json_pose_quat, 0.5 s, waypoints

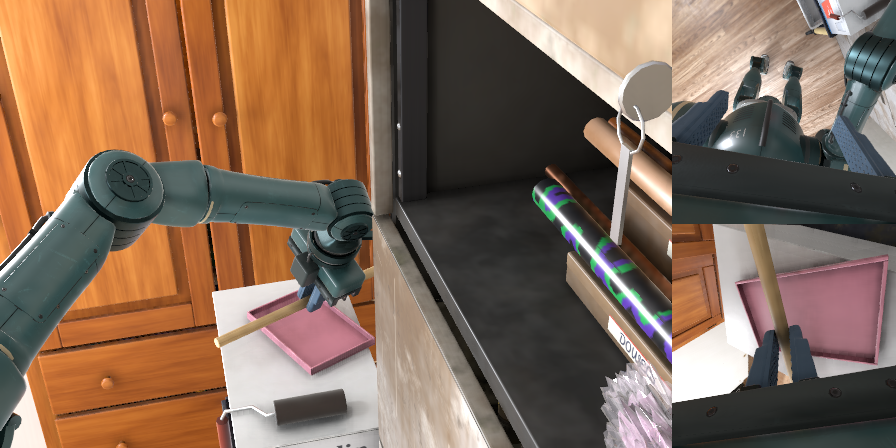R 639 -187 1010, 17 45 -88, -31 -82 -48, 13. L 288 -12 1451, 0 0 -100, 0 -100 0, 110. Camera -195 -819 1732, 71 49 -50, 55 -83 -5
{"right": {"position": [0.639, -0.187, 1.010], "rotation": [0.242, -0.954, 0.172, -0.046], "gripper": 0.013}, "left": {"position": [0.288, -0.012, 1.451], "rotation": [0.000, 1.000, 0.000, 0.000], "gripper": 0.110}}

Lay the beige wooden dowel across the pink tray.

{"right": {"position": [0.640, -0.185, 0.980], "rotation": [0.241, -0.953, 0.176, -0.047], "gripper": 0.012}}
